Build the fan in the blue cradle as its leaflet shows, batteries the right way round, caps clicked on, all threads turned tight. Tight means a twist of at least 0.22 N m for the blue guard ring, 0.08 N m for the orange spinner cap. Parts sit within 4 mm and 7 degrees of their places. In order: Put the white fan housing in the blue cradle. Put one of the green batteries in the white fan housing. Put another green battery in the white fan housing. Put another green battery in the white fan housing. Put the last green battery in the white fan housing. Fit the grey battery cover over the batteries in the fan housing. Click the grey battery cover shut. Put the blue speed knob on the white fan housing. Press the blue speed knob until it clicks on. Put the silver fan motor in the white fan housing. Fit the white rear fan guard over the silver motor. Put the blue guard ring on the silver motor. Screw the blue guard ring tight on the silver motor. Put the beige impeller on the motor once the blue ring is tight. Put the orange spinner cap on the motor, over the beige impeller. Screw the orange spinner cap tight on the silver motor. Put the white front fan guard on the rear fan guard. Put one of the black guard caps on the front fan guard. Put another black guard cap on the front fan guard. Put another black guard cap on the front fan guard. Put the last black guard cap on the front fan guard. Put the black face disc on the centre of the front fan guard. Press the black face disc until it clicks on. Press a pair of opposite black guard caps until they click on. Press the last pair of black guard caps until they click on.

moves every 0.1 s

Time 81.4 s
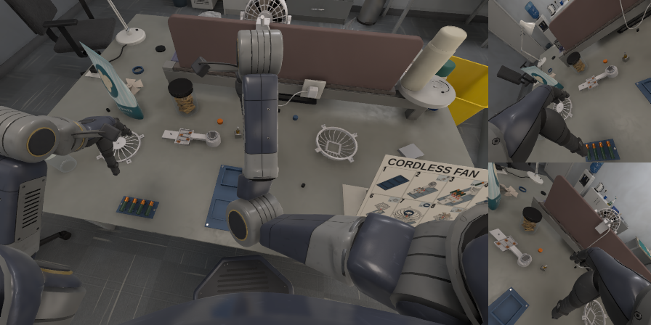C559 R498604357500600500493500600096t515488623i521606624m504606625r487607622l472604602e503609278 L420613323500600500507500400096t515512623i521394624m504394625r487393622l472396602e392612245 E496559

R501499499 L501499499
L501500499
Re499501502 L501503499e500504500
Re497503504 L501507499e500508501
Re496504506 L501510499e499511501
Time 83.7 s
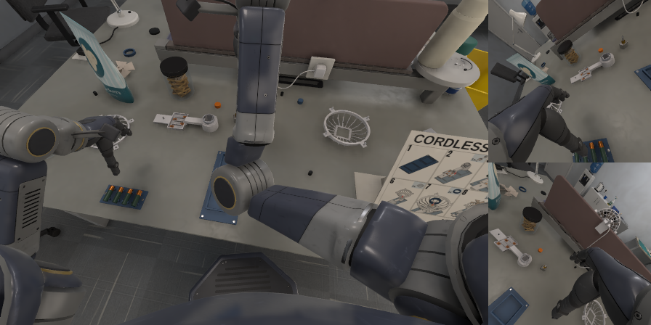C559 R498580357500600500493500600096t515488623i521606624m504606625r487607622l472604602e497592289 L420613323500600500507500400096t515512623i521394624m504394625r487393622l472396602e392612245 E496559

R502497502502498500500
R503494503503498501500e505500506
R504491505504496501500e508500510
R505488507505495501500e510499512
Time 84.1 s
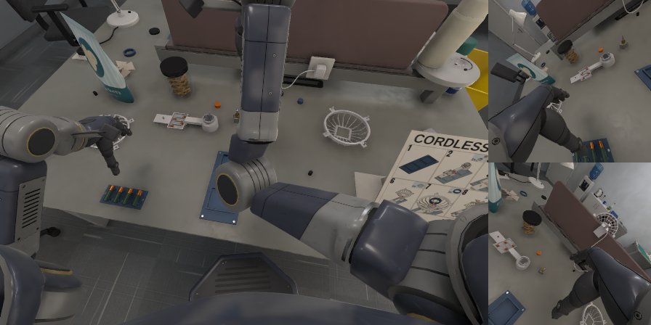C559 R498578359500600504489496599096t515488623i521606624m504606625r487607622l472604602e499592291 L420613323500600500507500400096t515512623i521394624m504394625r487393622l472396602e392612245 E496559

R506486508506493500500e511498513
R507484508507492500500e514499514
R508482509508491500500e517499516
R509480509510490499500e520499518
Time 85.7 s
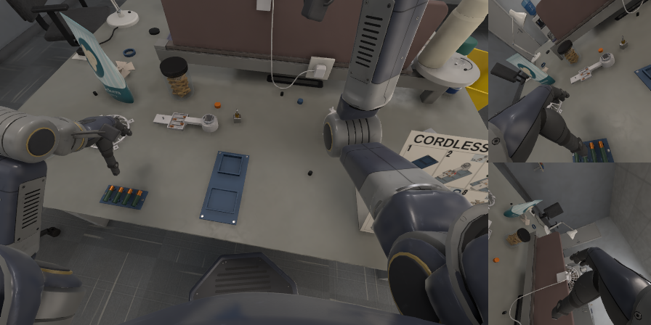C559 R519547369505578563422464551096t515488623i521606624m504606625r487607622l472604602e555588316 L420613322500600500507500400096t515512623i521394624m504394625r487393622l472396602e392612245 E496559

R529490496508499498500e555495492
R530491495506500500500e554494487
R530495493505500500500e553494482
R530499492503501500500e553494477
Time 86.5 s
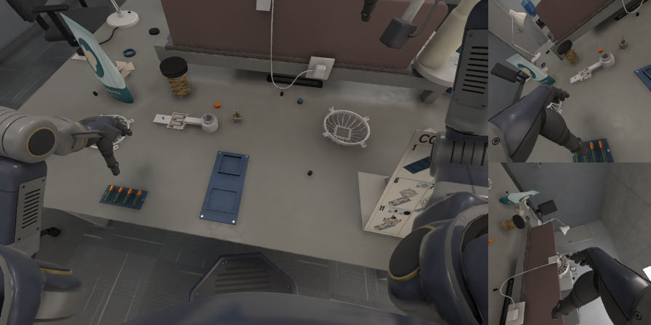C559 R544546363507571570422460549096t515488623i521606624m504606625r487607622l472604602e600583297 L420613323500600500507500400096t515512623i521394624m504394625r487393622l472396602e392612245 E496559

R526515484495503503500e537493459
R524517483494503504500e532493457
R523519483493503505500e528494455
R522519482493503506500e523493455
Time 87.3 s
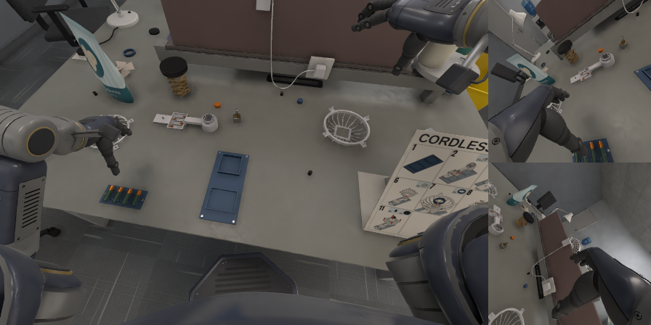C559 R564563348501584554436459565096t515488623i521606624m504606625r487607622l472604602e621577259 L420613323500600500507500400096t515512623i521394624m504394625r487393622l472396602e392612245 E496559

R515516481493505509500e505495461
R514514482493506509500e502495465
R511512483494506509500e500494467
R510511484495505508500e499495469
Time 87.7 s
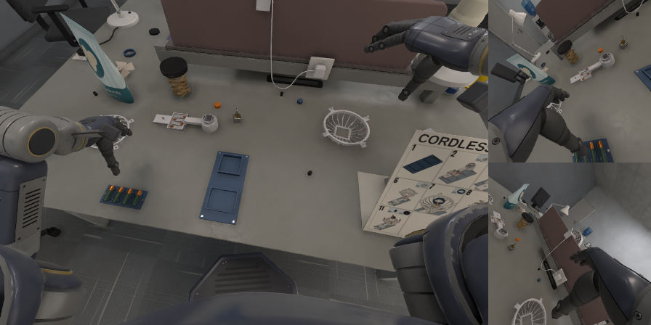C559 R569570340493589545448458574096t515488623i521606624m504606625r487607622l472604602e622575242 L420613323500600500507500400096t515512623i521394624m504394625r487393622l472396602e392612245 E496559

R509510485495505508500e498496473
R507507487496504507500e497496478
R506506489497504506500e497496480
R505505491497504506500e497497484
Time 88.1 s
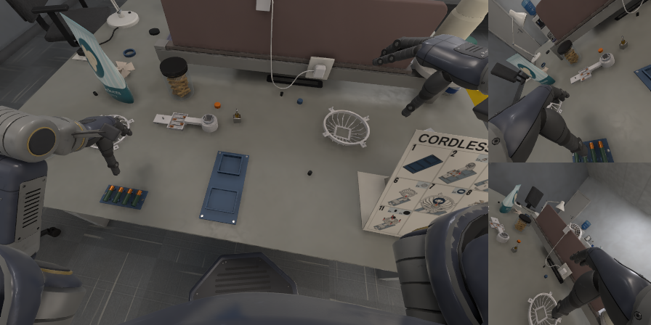C559 R572573335487590541457458580096t515488623i521606624m504606625r487607622l472604602e621574231 L420613323500600500507500400096t515512623i521394624m504394625r487393622l472396602e392612246 E496559

R504504492498503505500e497498487
R503503494498502503500e498498491
R502501495499501502500e498498495
hold
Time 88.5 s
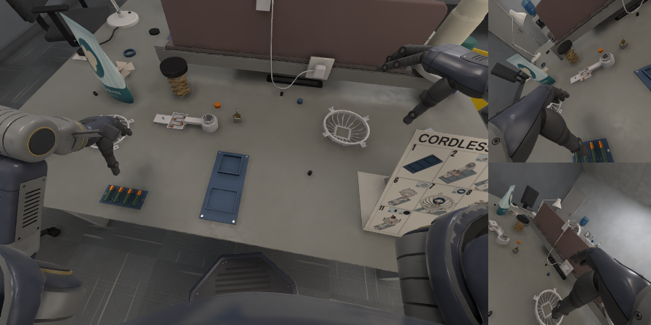C559 R574575332483591539462458583096t515488623i521606624m504606625r487607622l472604602e620573227 L420613323500600500507500400096t515512623i521394624m504394625r487393622l472396602e392612246 E496559

hold
hold
R500500499
E500499
E505487
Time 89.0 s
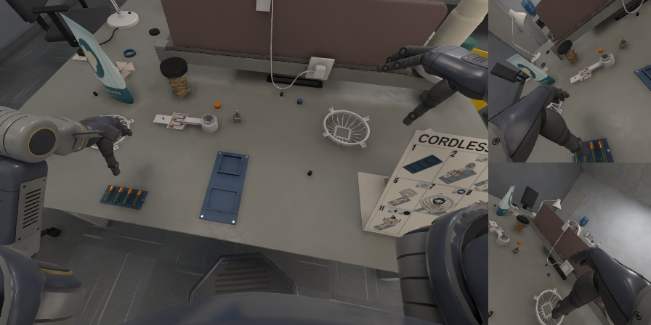C559 R574575332483591539463458583096t515488623i521606624m504606625r487607622l472604602e620573226 L420613323500600500507500400096t515512623i521394624m504394625r487393622l472396602e392612246 E496559

E512467
E517454
E515459
hold
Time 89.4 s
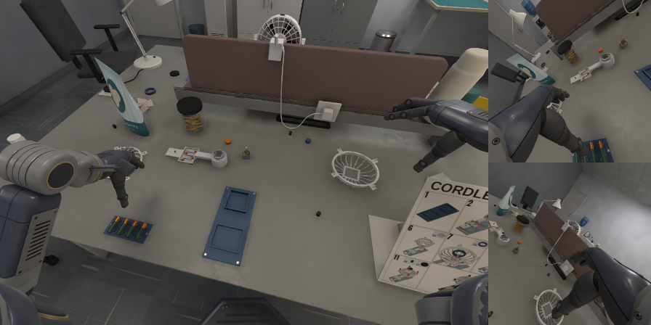C550 R580578325485591540468458585096t515488623i521606624m504606625r487607622l472604602e619577217 L426616326500600500501500400096t515512623i521394624m504394625r487393622l472396602e393616250 E500549

hold
hold
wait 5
Ri501500500r500489501l500498501
Ri502500500m501500500r500458494l502476507
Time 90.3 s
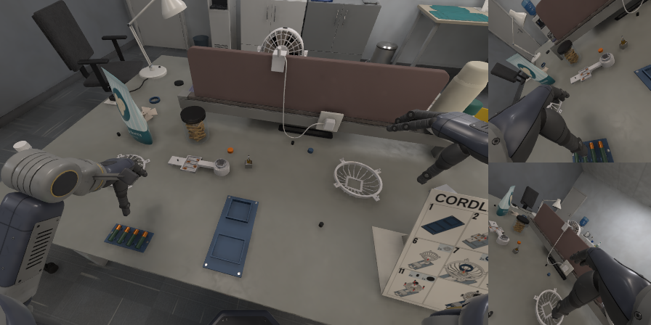C548 R581579324485591540469458585096t515488623i521606624m504606625r487607622l472604602e619577215 L426617326500600500500500400096t515512623i521394624m504394625r487393622l472396602e393616251 E500548

Rm502500500r502436467l506446496
Ri502500500m502500500r503448447l507438468
Rr502476453l504461454
Rl502488462
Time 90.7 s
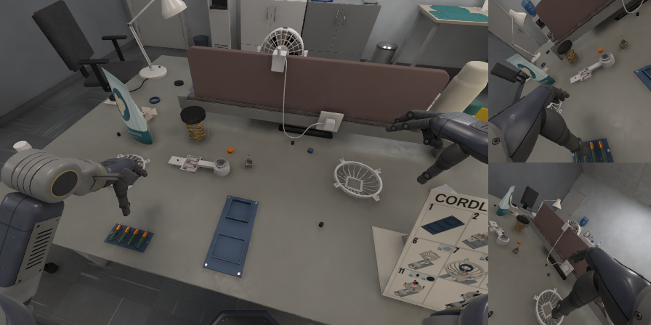C548 R581579324485591540469458585096t515488623i523605624m506606625r490540581l478542588e619577215 L426617326500600500500500400096t515512623i521394624m504394625r487393622l472396602e393616251 E500548

Rr500500493
Rt500501500i500499500m500499500r500500497
R488502508498502500500t500509501i500488501m500491500l500500498e506499516
R471507522496503500500t500511501i500485501m500488500e512499544
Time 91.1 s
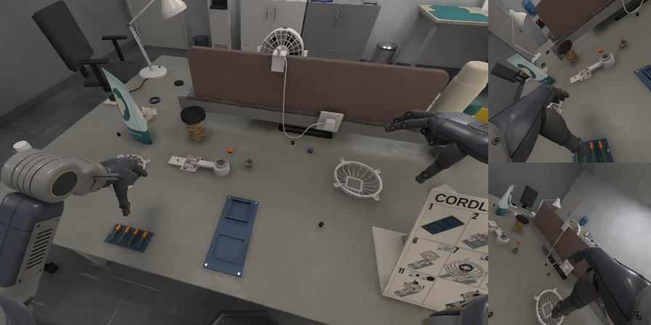C548 R579579326486591539470459586096t515490623i524602625m506604625r490540566l479539561e620577218 L426617326500600500500500400096t515512623i521394624m504394625r487393622l472396602e393616251 E500548

R459510531494504499500t500515501i500487500m500488500e515491560
R456510532494505499500t500513500i500489500m500488500e511478563
R455510529494505499500t500513500i500488500m500488500e506471562
R454510525494505499500t500513500i500489500m500488500e499472564
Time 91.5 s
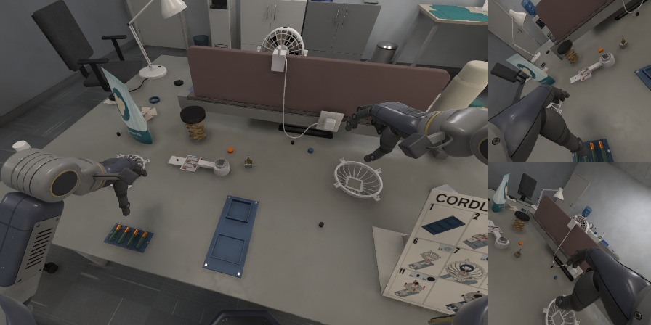C548 R561584339489595531475468591064t515507624i524584625m506588625r490540566l478539560e625569244 L426617326500600500500500400096t515512623i521394624m504394625r487393622l472396602e393616251 E500548

R452509523495505499500t500506500i500495500m500490500e490475568
R451509523495506499500t500504500i500497500m500495500e481478570
R451510523494505499500t500499500i500499500m501500500e473481568
R452510523494505499500t500510499i499493499m500496499r500500499l501500498e467484563
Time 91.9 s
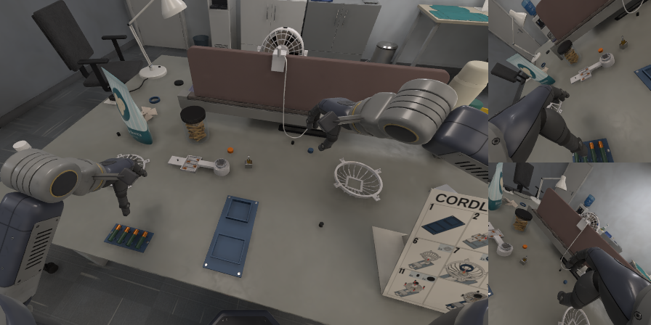C548 R540589349492597522482477596049t515514624i524578625m506579625r490540566l478539560e617559274 L426617326500600500500500400096t515512623i521394624m504394625r487393622l472396602e393616251 E500548

R453511522494505499500t500502500i500499500m500498500r501500500l501500500e461489558
R453512522495505499500t501511499i500495500m500493499r500500499l501500499e457492552
R454515523495504499500t500497500i500503500m500500501r500500501l500500501
R456519523495504499500i500502500m500501500
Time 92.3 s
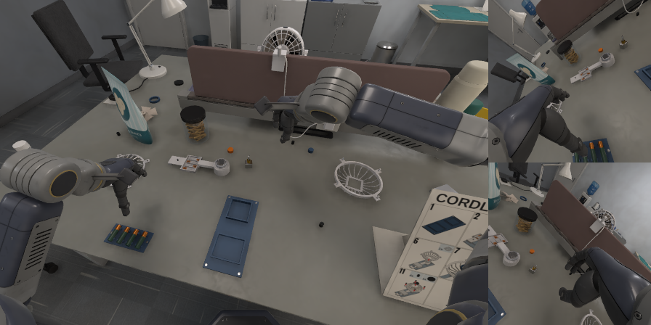C548 R520594359495599514489486598037t516522624i524574625m506575625r490540565l479539559e599555297 L427617326500600500500500400096t515512623i521394624m504394625r487393622l472396602e393616251 E500548

R461527521495504499500
R467536518496503499500e460512525
R472541516497503499500
R475543514497503499500
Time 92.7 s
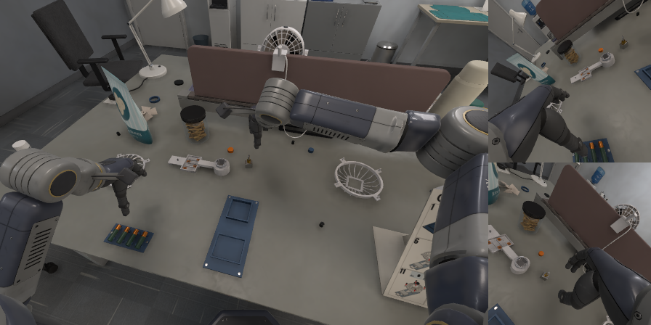C548 R505609368498600507494493600045t515517624i523577625m506577625r490540566l479539560e582560309 L427616326500600500500500400096t515512623i521394624m504394625r487393622l472396602e393616251 E500548

R475545514497502499500
R475546514497502499500e466522510
R478541512498502500500e469518507
R482534510498502500500e471516505
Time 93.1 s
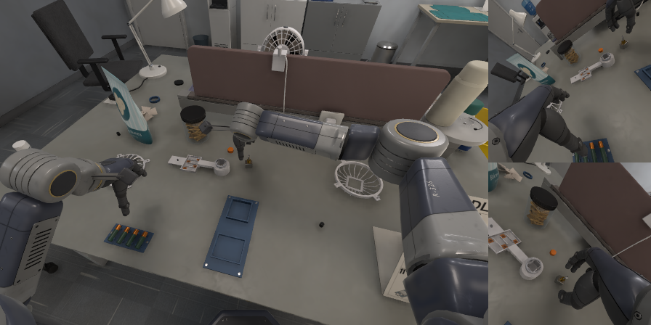C548 R494628374500600502497498600045t515517624i523577625m506577625r490540566l479539560e567570313 L427617326500600500500500400096t515512623i521394624m504394625r487393622l472396602e393616250 E500548

R487526507
R492517504499501500500
R497509502
hold
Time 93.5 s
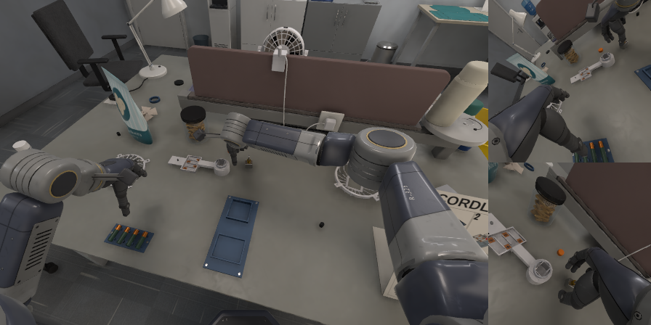C548 R489637376501600499499501600045t515517624i523577625m506577625r490540566l479539560e560574314 L427617325500600500500500400096t515512623i521394624m504394625r487393622l472396602e394616250 E500548

hold
hold
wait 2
R501498499
hold
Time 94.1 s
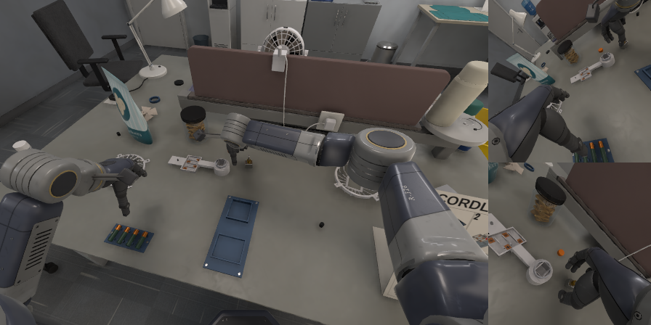C548 R489637376500600500499500600045t515517624i523577625m506577625r490540566l479539560e560574314 L427617326500600500500500400096t515512623i521394624m504394625r487393622l472396602e393616250 E500548

hold
hold
B500503498
B500512493
B500524486
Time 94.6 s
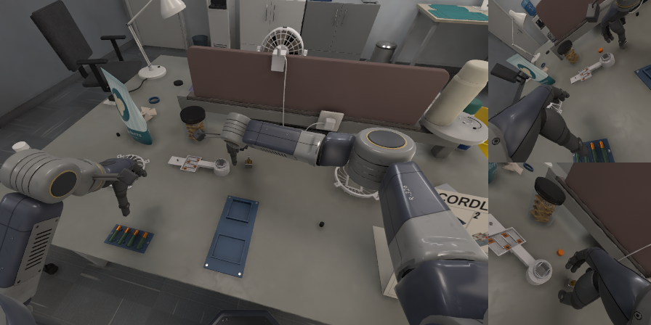C548 R489637376500600500499500600045t515517624i523577625m506577625r490540566l479539560e559574314 L426616326500600500500500400096t515512623i521394624m504394625r487393622l472396602e392616250 E500548

B500536480
B500546475
B500553471
B500557468
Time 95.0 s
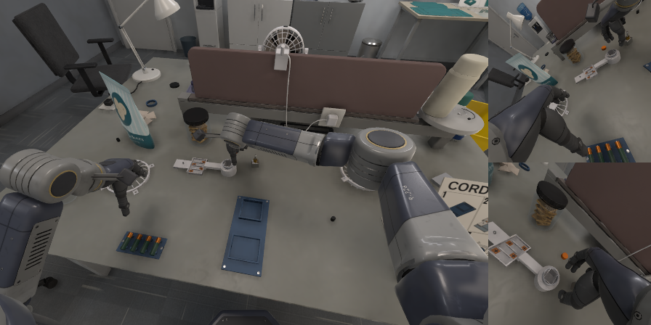C548 R489637376500600500499500600045t515517624i523577625m506577625r490540566l479539560e560574314 L426617326500600500500500400096t515512623i521394624m504394625r487393622l472396602e393616250 E500548

R501500499 B501560466
B501560466
B501557468
B500552471
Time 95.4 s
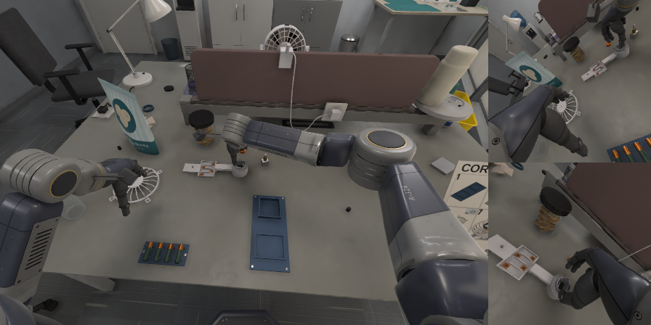C548 R490637376500600500499500600045t515517624i523577625m506577625r490540566l479539560e561574314 L427617326500600500500500400096t515512623i521394624m504394625r487393622l472396602e394616251 E500548

B500545475
B500535480
B500524486
B500512493
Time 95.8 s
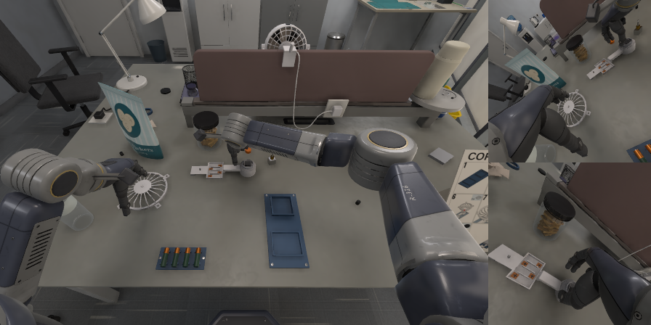C548 R490637376501600500499500600045t515517624i523577625m506577625r490540566l479539560e561574314 L427617326500600500500500400096t515512623i521394624m504394625r487393622l472396602e394616251 E500548

hold
hold
hold
hold
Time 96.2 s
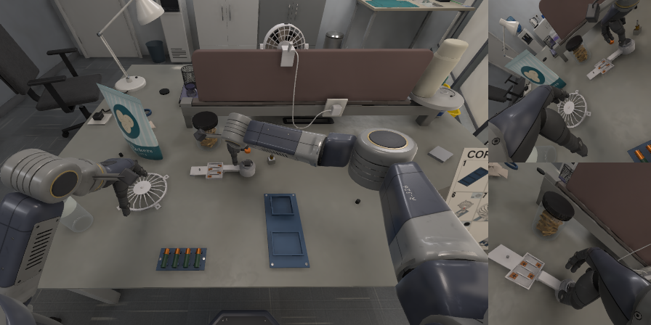C548 R489637376500600500499500600045t515517624i523577625m506577625r490540566l479539560e560574314 L427617325500600500500500400096t515512623i521394624m504394625r487393622l472396602e393616251 E500548

hold
hold
hold
hold
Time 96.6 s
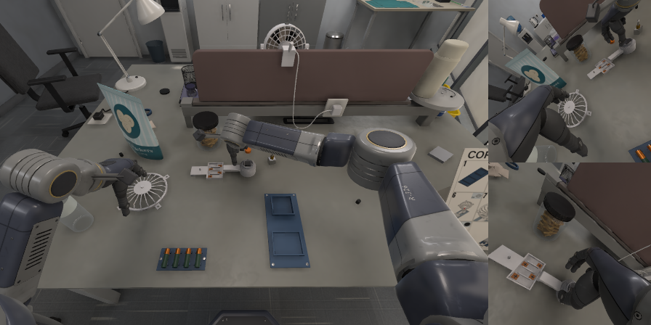C548 R489637376500600500499500600045t515517624i523577625m506577625r490540566l479539560e560574314 L427617326500600500500500400096t515512623i521394624m504394625r487393622l472396602e394616250 E500548

R500512499500499500500
R497524499
R497527499501499500500
R498524500501499501500
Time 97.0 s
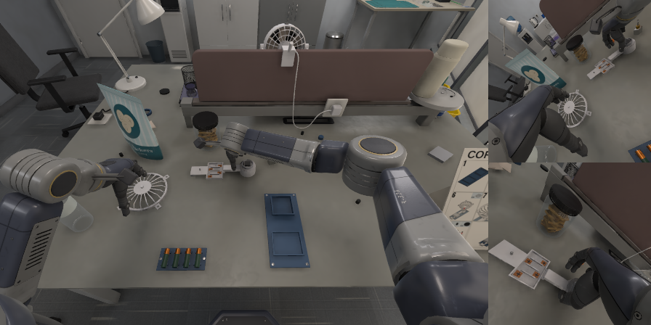C548 R488645376501600500498500600045t515517624i523577625m506577625r490540566l479539560e558579314 L427617326500600500500500400096t515512623i521394624m504394625r487393622l472396602e394616250 E500548

R499520499
R501515499e496505499
R501510498
R501506499
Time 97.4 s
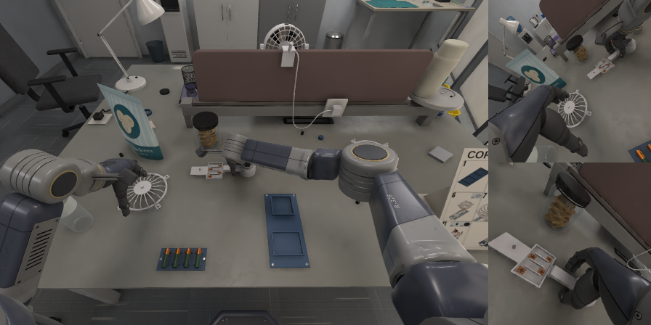C548 R488653376500600500497500600045t515517624i523577625m506577625r490540566l479539560e557582313 L427617326500600500500500400096t515512623i521394624m504394625r487393622l472396602e394616250 E500548

hold
hold
hold
Rt500508500i500492500m500492500
Rt500512500i500489500m500488500
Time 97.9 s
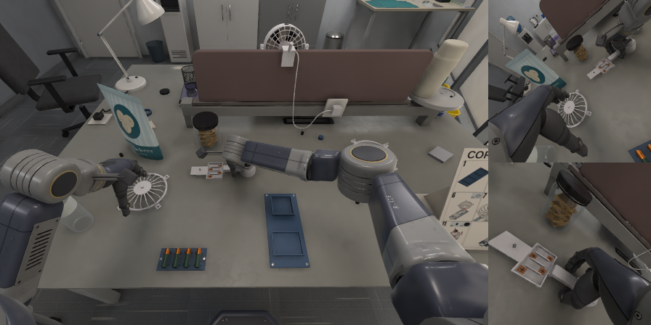C548 R488653376500600500497500600043t515518624i524576625m506576625r490540566l479539560e557582313 L427617326500600500500500400096t515512623i521394624m504394625r487393622l472396602e394616250 E500548

Rt500512500i500488500m500488500
Rt500504500i500499500m500499500
Rt501509498i499495499m500495498r500500499l500500499
Rt502524492i498488496m499488495r500500497l501500497
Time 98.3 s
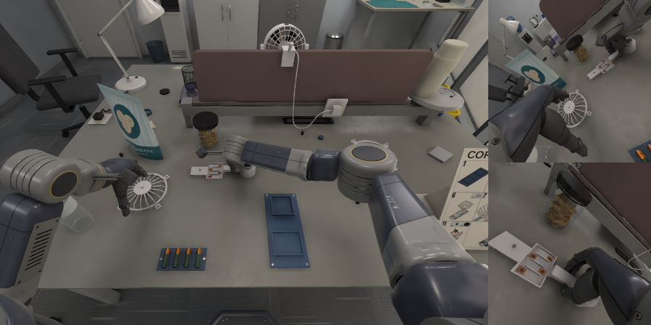C548 R488653376500600500497500600024t515528624i523567625m506567625r490540566l479539560e557582313 L427617326500600500500500400096t515512623i521394624m504394625r487393622l472396602e394616250 E500548

Rt504537483i498479493m499480492
Rt505538481i498479492m499481491r500500497
R501493499t505538481i498479492m499480491r500500497l501500497
R501482499
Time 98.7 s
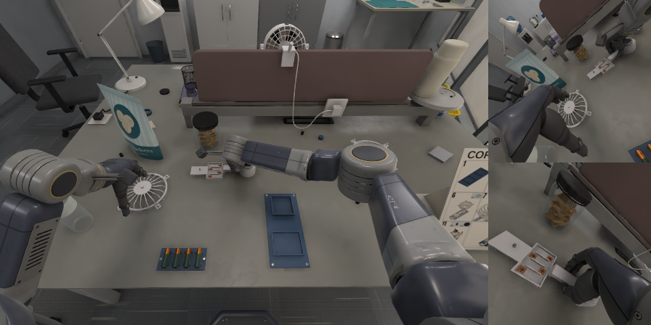C548 R488653376500600500497500600018t516531623i524564625m506564624r490540562l479539557e557582313 L427617326500600500500500400096t515512623i521394624m504394625r487393622l472396602e394616250 E500548

R501470499t504536483i497480493m500481492r500500497
R502460498t504533485i497482494m501484493r500500497l500500498e506480504
R505460493500495500500t503529488i497485495m501486494l500500498e516478502
R512469485500487500500t502524491i497488496m499488495r500501497l500500498
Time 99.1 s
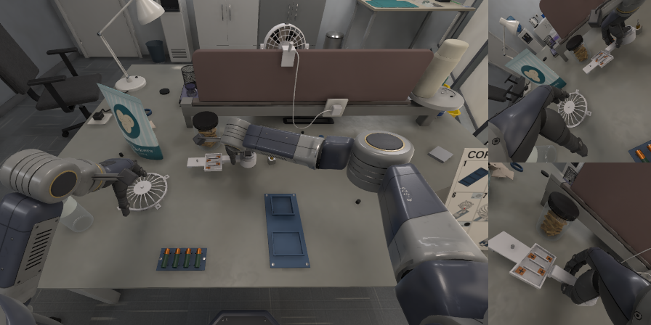C548 R489637375500600500495500600018t515531624i524563625m507564625r490540559l479539554e562574314 L427617325500600500500500400096t515512623i521394624m504394625r487393622l472396602e394616250 E500548

R520482476500478500500t502519493i498490497m499490496l500501498
R526493468500472500500t501516495i498492498m499492497
R529500463500469500500t501515495m499493497r499501499e553501479
R530504462499468500500l500501499e550501475
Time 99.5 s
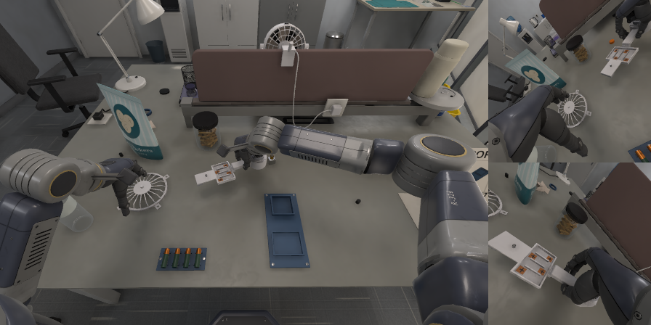C548 R498633363500600501457499590019t515530624i523564625m506564625r490541557l479540552e583573308 L427617326500600500500500400096t515512623i521394624m504394625r487393622l472396602e393616250 E500548

R529506462499467500500t502518494i499491497m499491497r499501499e545501473
R529509462499467500500t502521493i499489496m500490496r500502499l500501499e541501471
R529511463499468500500t502524491i499487495m500488495
R529512463499468500500t502525491
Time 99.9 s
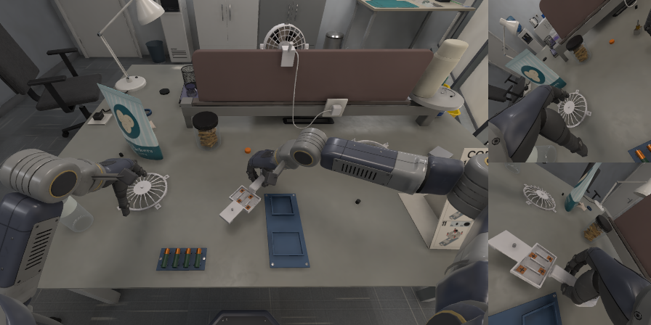C548 R511637347501600500420500560018t515530624i523564625m507564625r490543556l478541551e601574295 L427617326500600500500500400096t515512623i521394624m504394625r487393622l472396602e393616250 E500548

R529512462499467501500t503527490i498486495m499486494
R529512463499467501500i498486496
R525510466500470501500
R521509470500474500500t503526491e510510482
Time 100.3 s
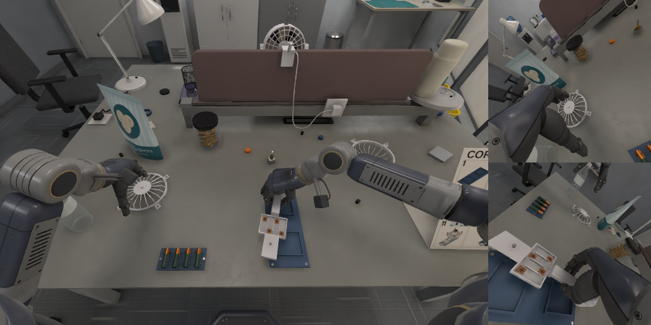C548 R522642333500600500402500522018t515530624i523564625m506564625r490543556l478542551e610582282 L426617326500600500500500400096t515512623i521394624m504394625r487393622l472396602e393616250 E500548

R515508478499481500500t502524491i498487496m499488495
R508508489499490500500t502522492i498488496
R503507495499496500500t502520493i499490496m500490496
Rt502518494i499490497
